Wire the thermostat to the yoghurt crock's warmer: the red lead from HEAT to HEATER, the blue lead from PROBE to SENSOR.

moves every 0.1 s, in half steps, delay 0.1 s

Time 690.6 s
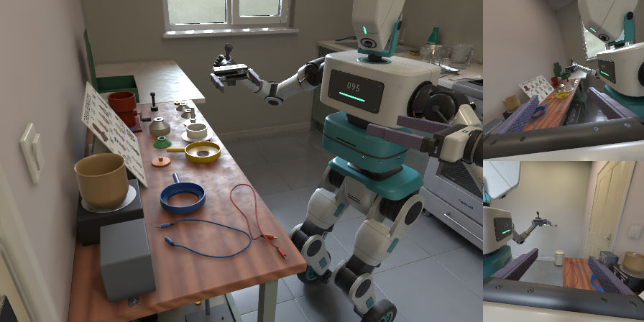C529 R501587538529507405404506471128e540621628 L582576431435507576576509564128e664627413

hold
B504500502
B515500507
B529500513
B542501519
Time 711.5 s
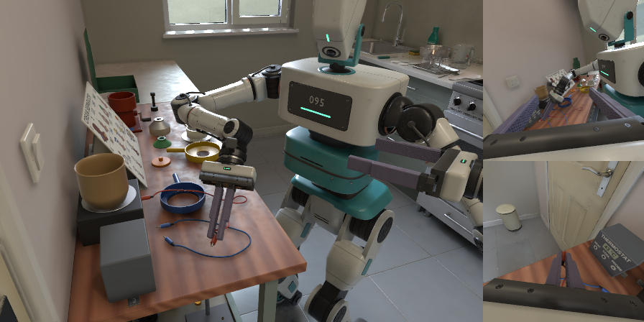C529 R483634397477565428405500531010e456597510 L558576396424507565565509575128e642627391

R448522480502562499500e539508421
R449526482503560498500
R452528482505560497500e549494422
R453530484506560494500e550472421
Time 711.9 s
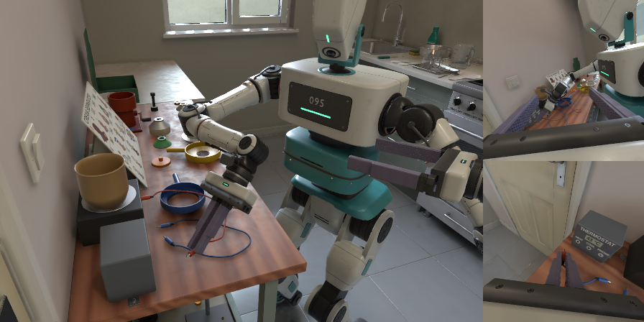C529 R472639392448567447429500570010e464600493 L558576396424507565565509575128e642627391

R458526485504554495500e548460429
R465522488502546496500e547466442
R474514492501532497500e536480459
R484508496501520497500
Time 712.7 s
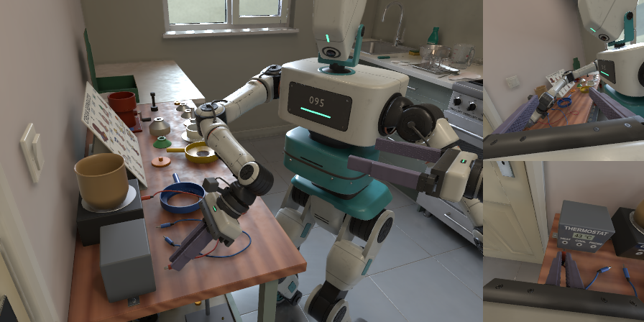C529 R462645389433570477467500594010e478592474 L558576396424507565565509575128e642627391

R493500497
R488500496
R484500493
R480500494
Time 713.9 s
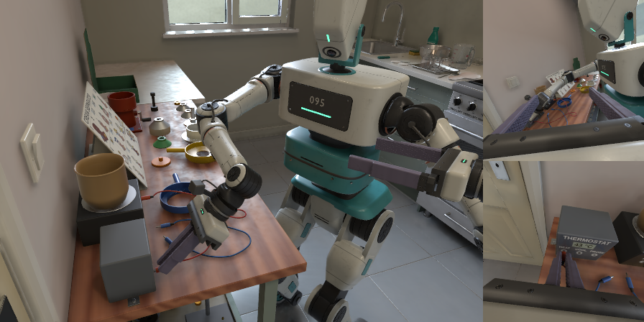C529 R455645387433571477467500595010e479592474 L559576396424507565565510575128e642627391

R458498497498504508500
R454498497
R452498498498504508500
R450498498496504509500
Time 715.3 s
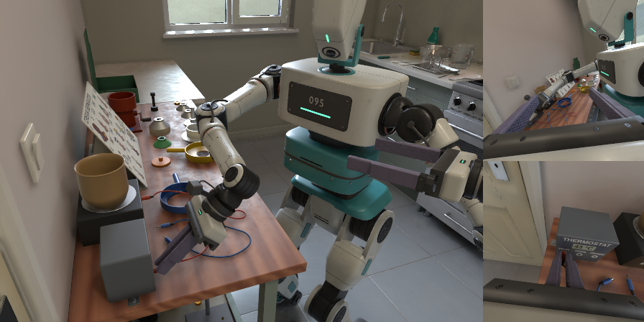C529 R454645386433571477467500595010e479592474 L558576396424507565565509575128e642627391

hold
R502500499499498498512
R499500498
hold
R500500500500500500500
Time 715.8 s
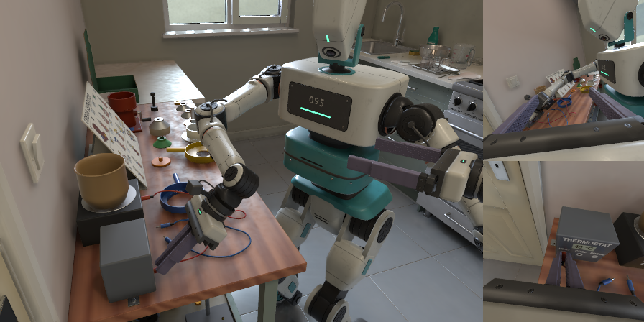C529 R454645386433571477467500594010e478592474 L558576396424507565565509575128e642627391

R504496500
R508490505
R512484516
R512482528
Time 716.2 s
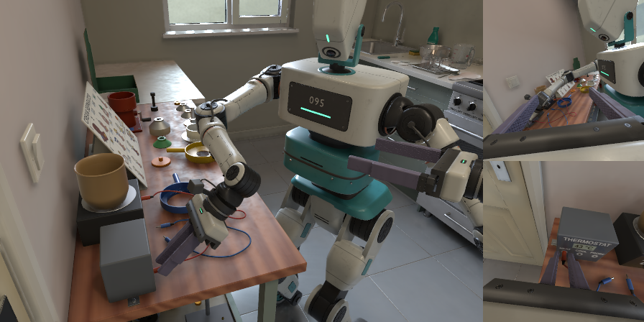C529 R455644386433571476467500594022e478591474 L558576396424507565565509575128e642627391

R507484547
R501490564502502499500
R494494576e453480549
R492498580e453476554
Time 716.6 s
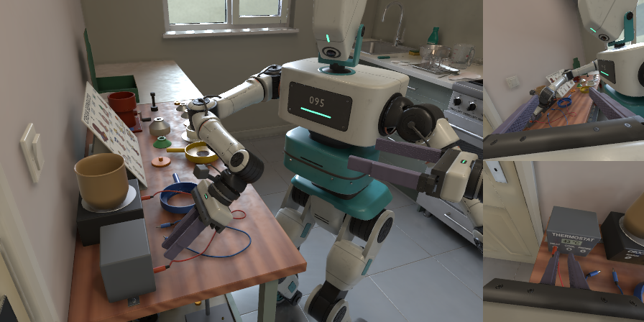C529 R457641396433571477467500594022e471590481 L558576396424507565565509575128e642627391

R492502584500500500500
R492506584497500499503
R491506582497500499500
R491508582497500499508
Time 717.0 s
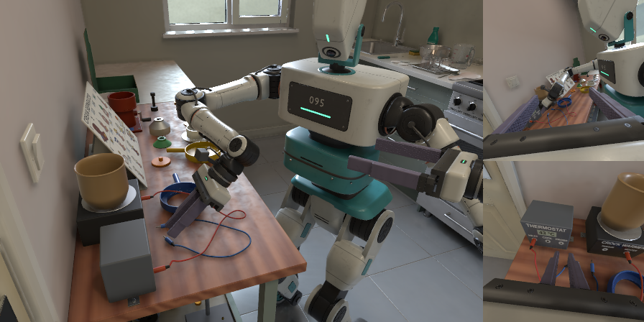C529 R455641414434570475467502594022e461588495 L558576396424507565565509575128e642627391

R490508581500502500500e473482560
R490506576505504501500e479468547
R492504556
R494504536504504500500
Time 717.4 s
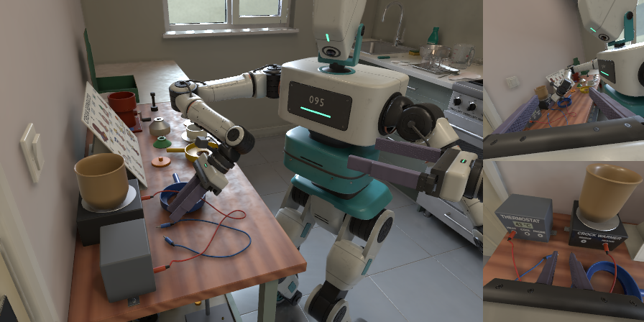C529 R453642432433570475467502594030e454585508 L558576396424507565565509575128e642627391

R497502518
hold
hold
hold
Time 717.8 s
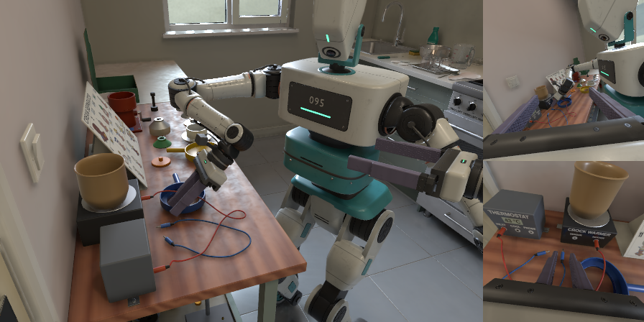C529 R453643437433571477468500595030e453585512 L558576396424507565565509575128e642627391

R493510497
R487524494500500500496
R482536494
R480540494500498500500
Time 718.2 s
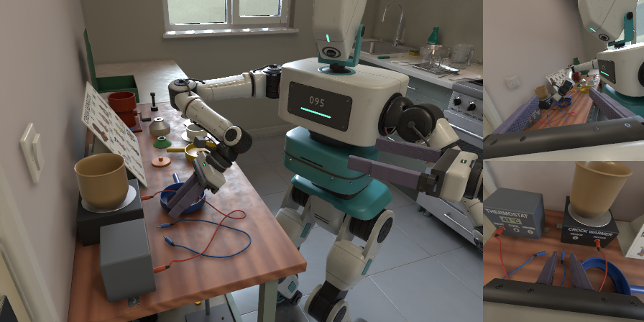C529 R451645436433571478469500595030e454586512 L558576396424507565565509575128e642627391

R485534495
R491526496
R495518499
R497510499
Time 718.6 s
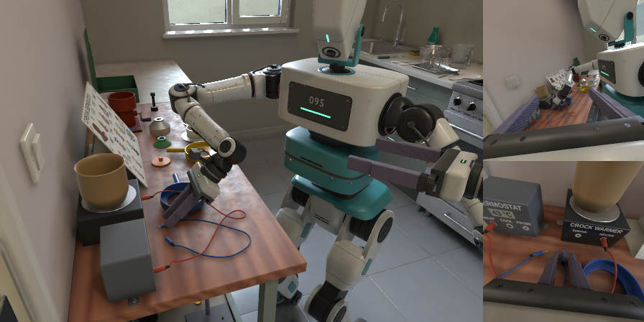C529 R448653435433571477468500595026e454589512 L558576396424507565565509575128e642627391

R500504500
R500502500
R500500500500500500474
hold
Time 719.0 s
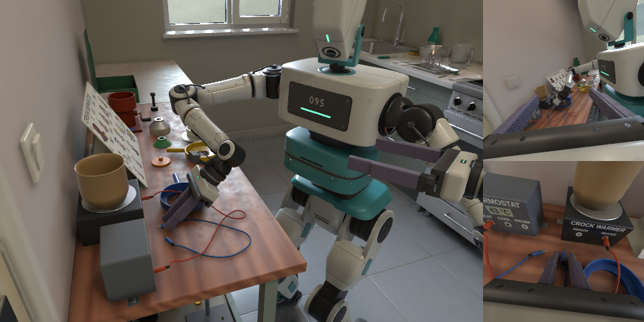C529 R448654435433571477468500595026e454590512 L558576396424507565565509575128e642627391

R500500500
hold
hold
hold
hold
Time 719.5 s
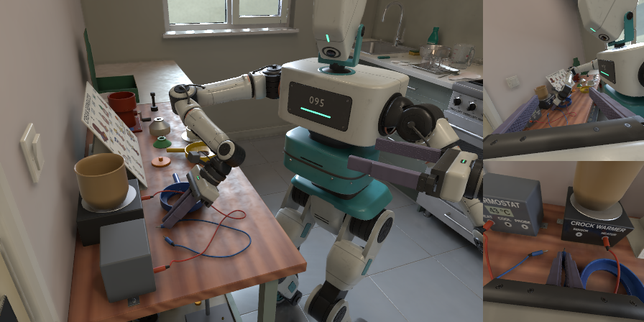C529 R448654435433571477468500595008e454590512 L558576396424507565565509575128e642627391

hold
R500492500
R499484503
R495474508500498500500
R492468514
R487470522500498500500
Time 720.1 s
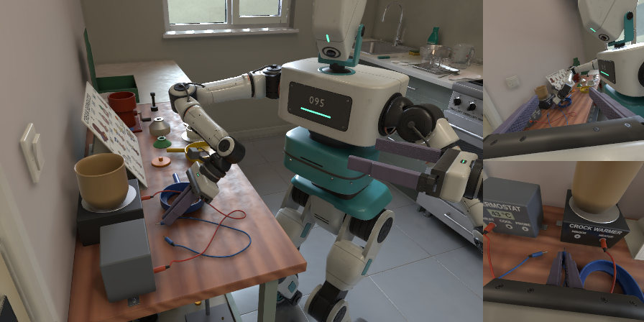C529 R447651436433571477467500594008e453589514 L558576396424507565565509575128e642627391

R483476526e491482536
R484486524e495484526
R489494516500502500500
R493498509
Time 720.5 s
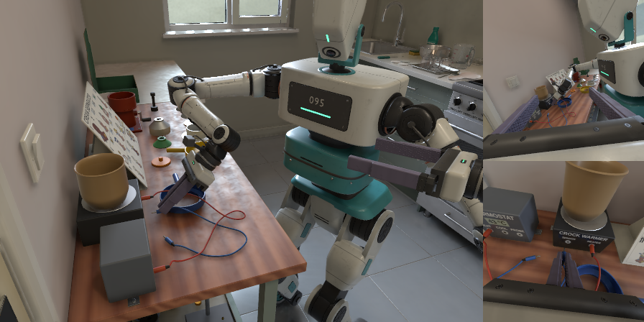C529 R444646441433571476466500594008e452585521 L558576396424507565565509575128e642627391

hold
hold
hold
R493500497
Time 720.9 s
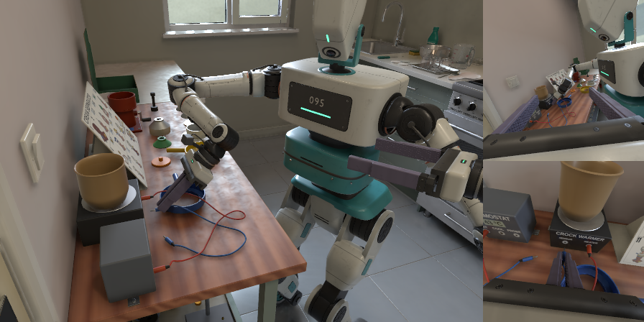C529 R443645442433571477467500594008e451584522 L558576396424507565565509575128e642627391

R485500495
R480500494
R480500494
R484500493
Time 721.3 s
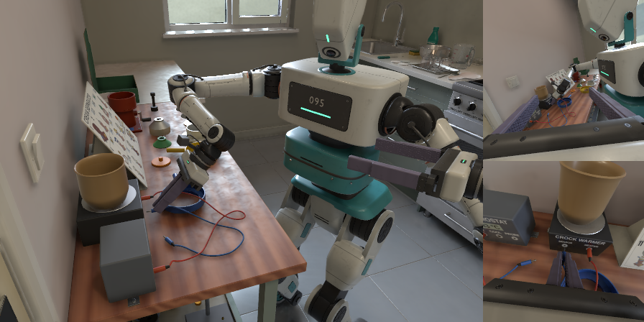C529 R440645441433571477467500594008e451584522 L558576396424507565565509575128e642627391

R488500496
R488500496
R482498494
R475498494499502503500
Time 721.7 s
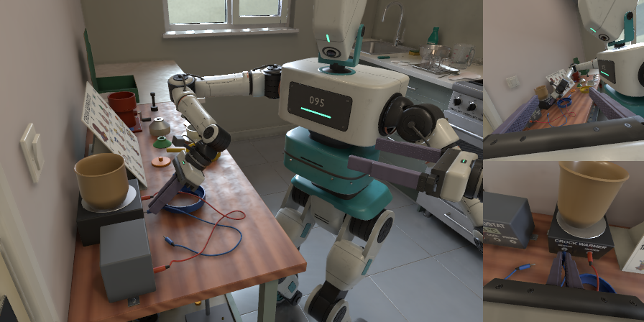C529 R438645440434571477467500594008e451584522 L558576396424507565565510575128e642627391

R474496495499502505500
R466496495497502507500
R461494493495504508500
R461492493496504509500
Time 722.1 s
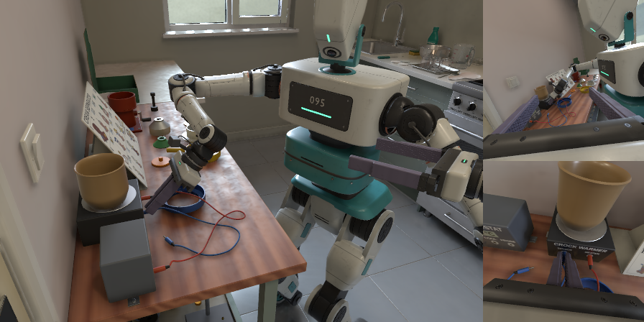C529 R436645439434571477467500594008e451584523 L559576396424507565565510575128e642627391

R456492494
R455492492495506510500
hold
hold
